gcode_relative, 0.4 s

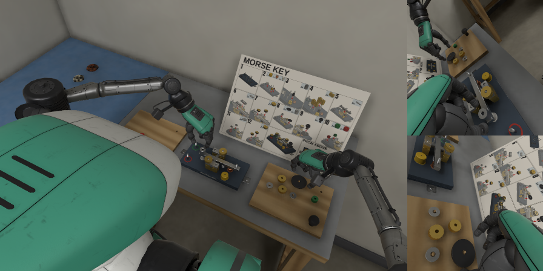R 539 -284 59, 0 0 -100, 56 83 0, 38, tips 15 10 124, 15 83 126, 6 44 74, -10 41 66, -21 39 60. L 487 54 99, 0 0 -100, 5 100 0, 17, tips 16 -25 125, 15 -69 125, 7 -44 74, -10 -40 66, -21 -39 59. Base. Camera -45 -220 849, 58 28 -77, 44 -90 1

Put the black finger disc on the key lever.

T1 G91 G1 X0.2 Y-0.4 Z-1.5 A0.0 B0.0 C0.0 S38.7
T2 G91 G1 X-5.7 Y75.5 Z6.8 A-0.1 B0.2 C-2.5 S16.7
